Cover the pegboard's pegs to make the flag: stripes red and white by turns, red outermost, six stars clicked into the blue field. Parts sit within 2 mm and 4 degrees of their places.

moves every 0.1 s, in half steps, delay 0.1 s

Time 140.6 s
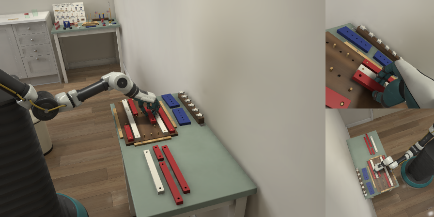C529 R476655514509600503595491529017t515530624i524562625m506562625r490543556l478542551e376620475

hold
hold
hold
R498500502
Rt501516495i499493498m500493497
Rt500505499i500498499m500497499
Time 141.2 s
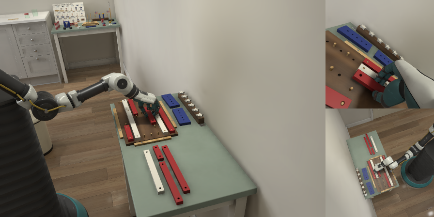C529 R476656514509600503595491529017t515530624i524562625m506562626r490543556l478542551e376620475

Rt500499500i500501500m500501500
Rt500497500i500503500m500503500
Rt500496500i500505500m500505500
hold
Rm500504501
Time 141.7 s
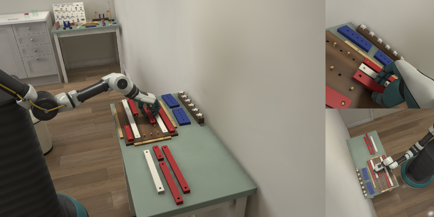C529 R476656514509600503595491529021t515527625i524563625m506563625r490543556l478542551e376620475

Ri500505501m500504501
R500496500
R500482500i501505501m500504501
R500466496i501506501m500504501
R500460476t500501499i500502500m500501500r500499502l500499501
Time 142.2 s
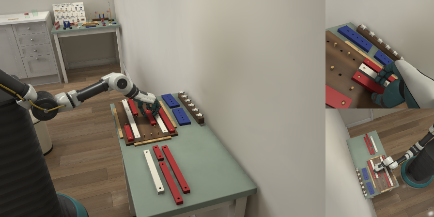C529 R476655514509600503595491529027t515525625i524567625m506568625r490543556l478542551e376620475

R500464448t500501500i500499500m500499500r500497503l501497503
R502476418r500498506l500499504
R504490399i500498500r500499504l500499503
R506496391500502498500r500500503l500499506
R504496393r500500502
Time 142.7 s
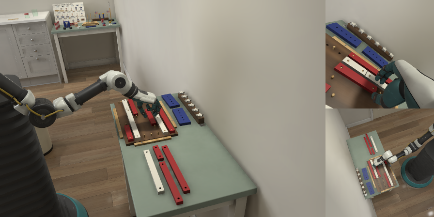C529 R477649501509600503595490529027t515526625i524568625m506568626r490540560l478540554e378622462

R504496395r500500502
R504496395r500500502
R504496393r500500502
R504496393r500500502
R504496393r500500502
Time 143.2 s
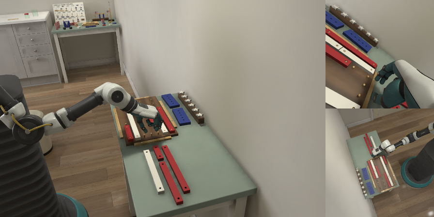C529 R480649469510599503595490528027t515526625i524567625m506568626r490540564l478539559e378621434

R506494393l501500500
R504494395
R504498395
R503504406
R504512423
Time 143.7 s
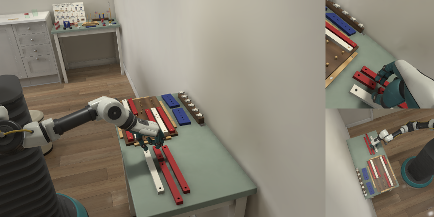C529 R482649440510599503595490528027t515526625i524567625m506568626r490540566l479539559e377609406

R502522450
R500528472
R499520488498500498500
hold
hold
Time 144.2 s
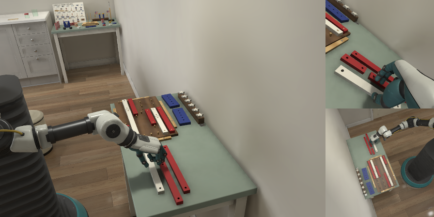C529 R483654427510599503595489528027t515526625i524567625m506568626r490540566l479539559e376604400

hold
hold
hold
R498496504
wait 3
R498508502
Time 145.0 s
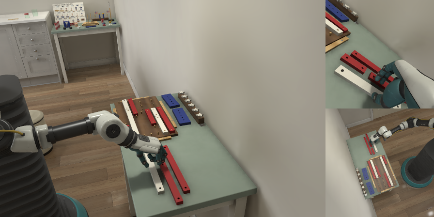C529 R483655427510599503595489528027t515526625i524567625m506568626r490540566l479539559e376605400

R498520502502502500500
R498528502
R498526500
R498514502
hold
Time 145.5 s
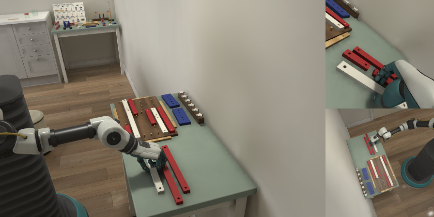C529 R483660427510599504596489527027t515526625i524567625m506568626r490540566l479539559e376608403

hold
Rt500506500i500495500m500494500
hold
Rt500506500i500495500m500494500
Rt500502499i500499499m500498499
Rt501509497i499496499m500496498r500500499
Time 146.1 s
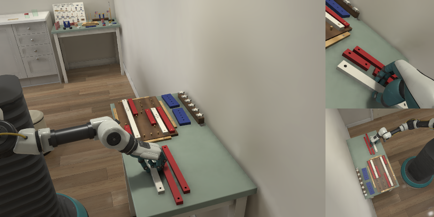C529 R483661427510599504596489527020t515529625i524564626m506564626r490540566l479539559e376608404

Rt502517495i499493498m500492497r500500497l500500498
Rt502522493i498490498m500490496l501500497
Ri498490497r500500497
Rm499489495r500500497l501501497
Rr500500497
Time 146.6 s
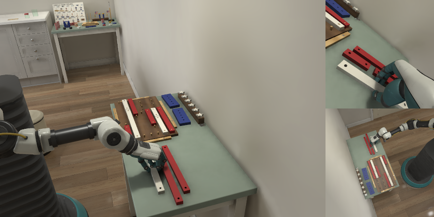C529 R483661427510599504596489527017t515531624i524563626m507563626r490540563l479539557e376608404

Rr500500497l500500498
R498494502m499490496r500500497l500500498
R498480502
R496462504r500501498l500501498
R495448516
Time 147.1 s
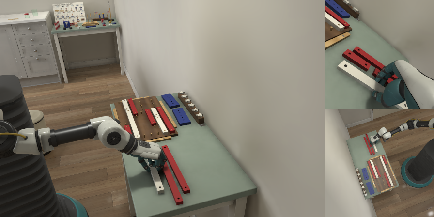C529 R483661427510599504596489527017t515531624i523563625m506563625r491540559l479539554e376607403

R493442537
R489454569r499501499l500501499
R487472595498498502500
R484488610
R484494612r500501499l500501499
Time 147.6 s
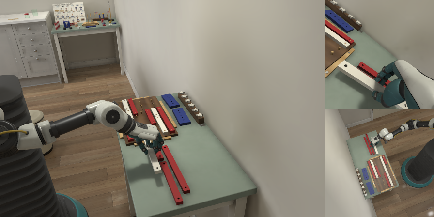C529 R481649441510599503596490528017t514531624i523563625m506562625r490541557l479541552e377609406

R484498612
R484496612
R484496612
R484498610
R484498610
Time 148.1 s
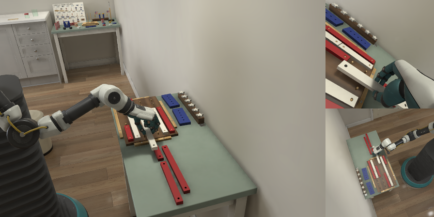C529 R477648470510600503595490528017t514531624i523563625m506562625r490542556l478542551e376622435

R484498606500500502500
R485500597
R486504583
R490514559
R493520535500498500500
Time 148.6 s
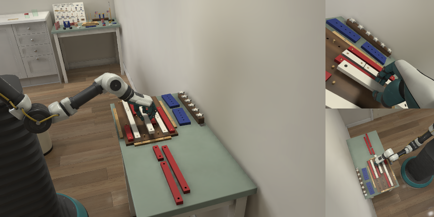C529 R473649497508600503596491528017t514531624i523563625m506562625r490542556l478542551e374624461

R495514514
hold
hold
hold
hold
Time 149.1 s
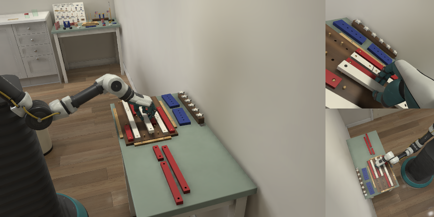C529 R472653502508600503595491529017t514531624i523563625m506562625r490542556l478542551e373624465

hold
hold
R498496498
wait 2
Rt501521493r500501499
hold
R496498502502500498500
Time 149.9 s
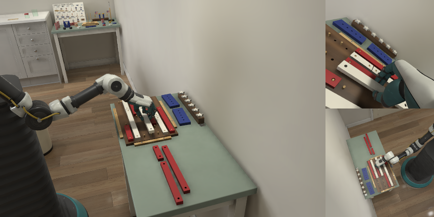C529 R472653502508600503595491529017t514531624i523563625m506563625r490542556l478542551e373624465

R494498502504498498500
R494500502
R498502500
R498504500
R498502500
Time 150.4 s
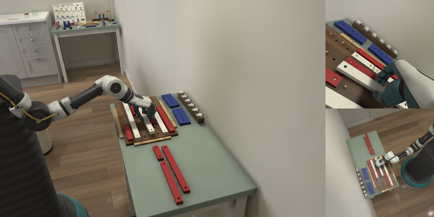C529 R472654502509599505595490530017t514531624i523562625m506563625r490543556l478542551e372625464

R498504500
R498506500
hold
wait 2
R496498500
hold
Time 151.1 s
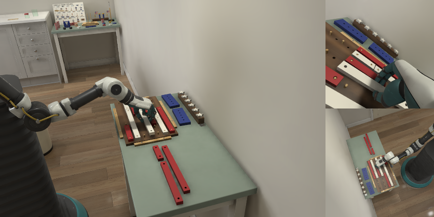C529 R472656502509599505595490530017t514531624i523563625m506563625r490543556l478542551e372625464

R496498502
R496498502
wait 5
R496498502
hold
hold
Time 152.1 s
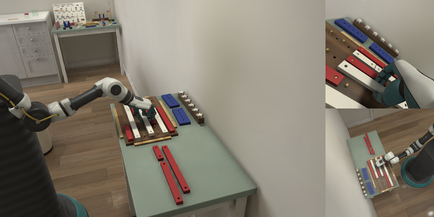C529 R472656502509599505595490529017t514531624i523563625m506563625r490543556l478542551e371625464

Rt501510497i500495498m500495498
Rt500499500i500499500m500499500
Rt500498500i500502500m500502500
Rt500496500i500504500m500504500
Ri500505500m500505500
hold
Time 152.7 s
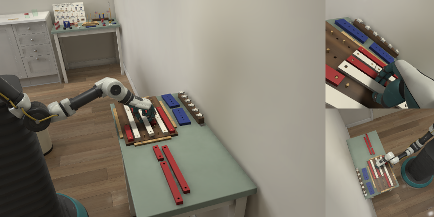C529 R472656502509599505595490529022t514527625i523564625m506564625r490543556l478542551e371625464

hold
Ri500504501m500503501
R500488500m500503501
R500474500i500505501
R503462490i500502500r500500501l500500501
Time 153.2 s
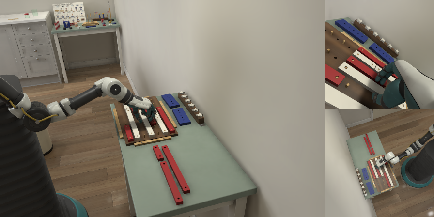C529 R472655502509599505595490530027t514526624i523568626m506568626r490543556l478542551e371625464

R506460467t501500500i500499500m500499500r500499504l500498504
R511470439498502502500i501498500r500497505l500499503
R516484415m501499500r500498506l500499504
R519492402498500502500r500499503
R520496400498498504500r500500502l501498504
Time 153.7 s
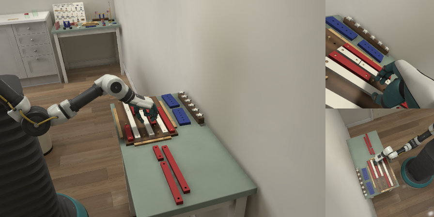C529 R475649490508600504595491529026t514526624i524568626m506568626r490540561l478541554e376624454

R521496402r500500502
R520498400500500502500l501499503
R518496400500500502500r500500502
R518494400498500502500r500500502
R520494400498500502500l500500501
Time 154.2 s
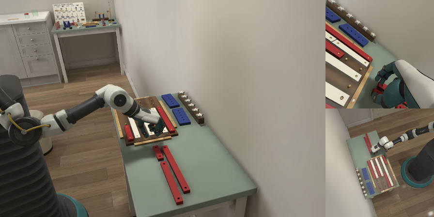C529 R481649460505600503595494530026t514526624i524568626m507568626r490540564l479539559e381618429

R521496402498500502500
R520496400498500502500
R521496402
R520496400498500502500
R521496402
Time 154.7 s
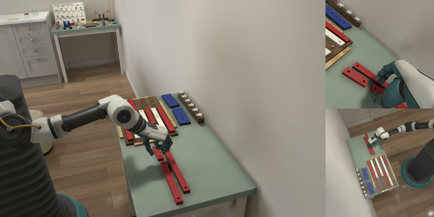C529 R487649436503600502595497530026t514526624i524568626m507568626r490540566l479539560e384607411

R519500408498502502500
R514512423
R510522443498500502500
R506530467
R501524488
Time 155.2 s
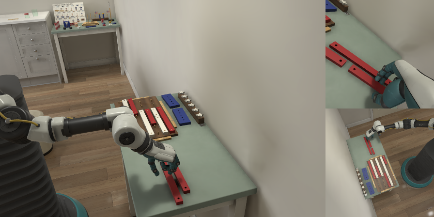C529 R493653412500600501596499530026t514526624i524568626m507568626r490540566l479539560e389599408

R498512498498500500500
hold
hold
R496494500
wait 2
R498494500
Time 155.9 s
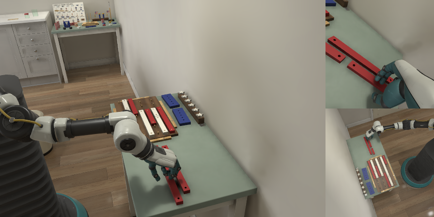C529 R493656411500600500595500530026t514526624i524568626m507568626r490540566l479539560e390599410

hold
hold
hold
R500500502500502498500
R502508504502504498500
R500512506
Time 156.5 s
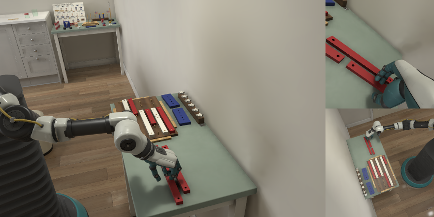C529 R494656411501600500596499529026t514526624i524568626m507568626r490540566l479539560e391599410

R498510504
R496504502
R494500500
R488500499
R484500497
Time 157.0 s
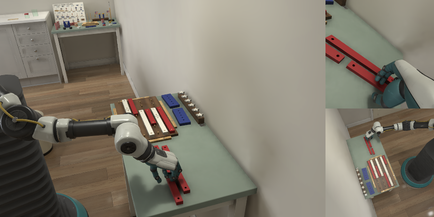C529 R494658412501600501596499528026t514526624i524567626m506567625r490540566l479539560e391600412

R482500495
R482500497
R486500499
R490498501
R494488500i500499499
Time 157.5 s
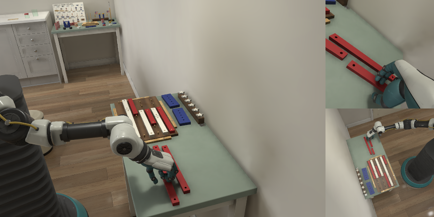C529 R491658411501600501596498528026t514526624i524568626m506567625r490540566l479539560e388601408

R498478502500500498500
R517474507503502488500
R531478510505502482500
R525484508505500486500i500501501
hold
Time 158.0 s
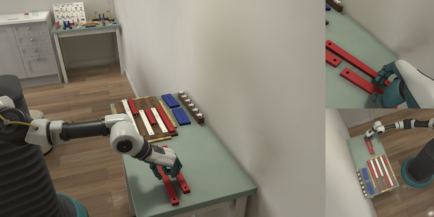C529 R496654412510599503596490527026t514526624i524567625m507568626r490540566l479539560e388600407

R498496502500500498500
hold
hold
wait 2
R496496504
R496498504
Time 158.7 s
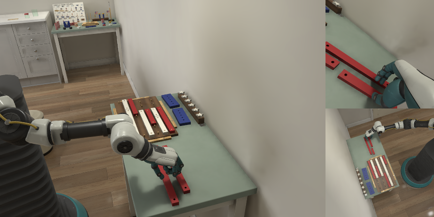C529 R496654412511599504596488527026t514526624i524568626m507568626r490540566l479539560e388600407

hold
hold
hold
R496502500
R494510500
R494512500
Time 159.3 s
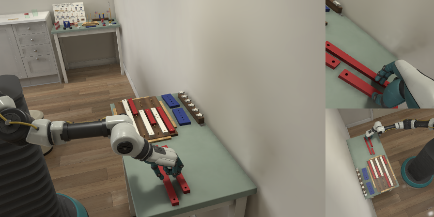C529 R496655412511599504596488527026t514526624i524568626m507568626r490540566l479539560e388600408

R494512500
R496516502
R496520502
R496512502
hold
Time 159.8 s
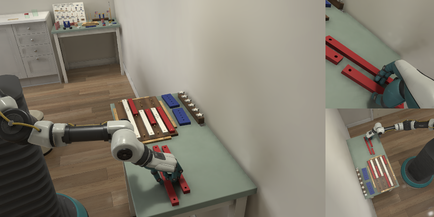C529 R495661412511599504596488527026t514526624i524568626m507568626r490540566l479539560e388602410

R498496500
Rt501505500i500494500m500494500
hold
Rt500505500i500493500m500494500
Rt500501499i500498499m500499499
